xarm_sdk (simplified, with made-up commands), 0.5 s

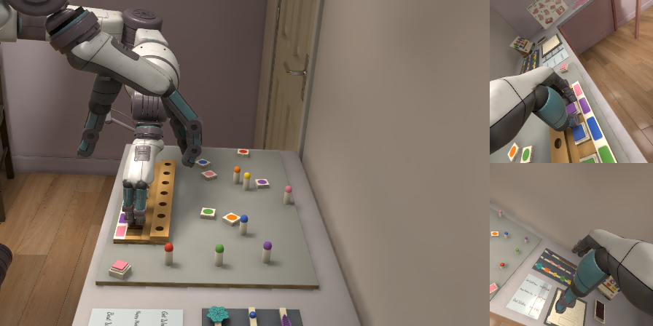R 616 -560 389, 0 0 -100, 100 0 0, 119, tips 21 -14 152, 30 130 154, 6 130 155. L 573 -174 45, 0 2 -100, -1 100 2, 28, tips 21 -33 153, 34 -81 154, 9 -81 154. Base. Camera 691 -1272 722, 10 89 -44, 99 -7 8
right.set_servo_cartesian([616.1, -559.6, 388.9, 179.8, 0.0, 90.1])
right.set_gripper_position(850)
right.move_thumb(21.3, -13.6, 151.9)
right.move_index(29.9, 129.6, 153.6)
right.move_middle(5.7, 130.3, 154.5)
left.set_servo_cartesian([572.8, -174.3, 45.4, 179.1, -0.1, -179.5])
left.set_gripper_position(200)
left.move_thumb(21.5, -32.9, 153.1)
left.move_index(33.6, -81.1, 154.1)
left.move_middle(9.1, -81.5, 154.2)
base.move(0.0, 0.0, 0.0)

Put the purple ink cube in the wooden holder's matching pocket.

right.set_servo_cartesian([616.3, -559.7, 388.7, 179.8, 0.0, 90.1])
right.move_thumb(21.2, -13.5, 151.9)
left.set_servo_cartesian([573.4, -175.5, 45.4, 178.9, 0.1, -179.4])
left.set_gripper_position(230)
left.move_thumb(21.3, -30.5, 153.4)
left.move_index(33.6, -83.0, 154.1)
left.move_middle(9.1, -83.5, 154.3)
base.move(0.1, 0.0, 0.0)
